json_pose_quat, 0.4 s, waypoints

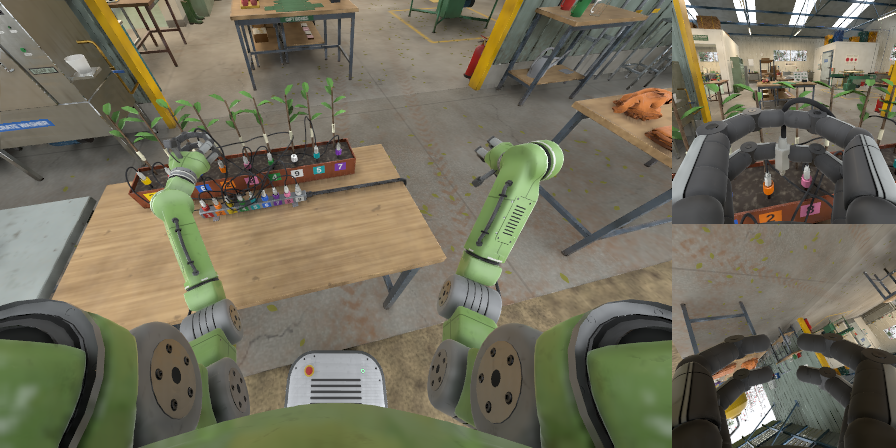R 645 -473 1081, 74 -36 -57, 63 65 41, 24, tips 18 -20 131, 18 20 130, -18 20 131, -18 -20 131. L 703 409 1117, 100 5 7, 5 -100 -3, 0, tips 19 6 130, 18 -6 131, -18 -12 130, -18 10 127. Base. Head 0 55. Camera 106 -1 1520, 57 0 -82, 0 -100 0
{"right": {"position": [0.645, -0.473, 1.081], "rotation": [0.463, 0.416, 0.783, 0.018], "gripper": 0.024, "thumb": [0.018, -0.020, 0.131], "index": [0.018, 0.020, 0.130], "middle": [-0.018, 0.020, 0.131], "ring": [-0.018, -0.020, 0.131]}, "left": {"position": [0.703, 0.409, 1.117], "rotation": [0.030, -0.682, -0.006, -0.730], "gripper": 0.000, "thumb": [0.019, 0.006, 0.130], "index": [0.018, -0.006, 0.131], "middle": [-0.018, -0.012, 0.130], "ring": [-0.018, 0.010, 0.127]}, "base": [0.000, 0.000, 0.000], "head": [0.001, 0.958]}

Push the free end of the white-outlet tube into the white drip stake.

{"right": {"position": [0.645, -0.472, 1.081], "thumb": [0.018, -0.021, 0.131], "index": [0.018, 0.021, 0.130]}, "left": {"thumb": [0.018, -0.018, 0.108], "index": [0.018, 0.030, 0.094], "middle": [-0.018, 0.023, 0.097], "ring": [-0.018, -0.022, 0.100]}, "base": [0.000, 0.000, -0.015]}
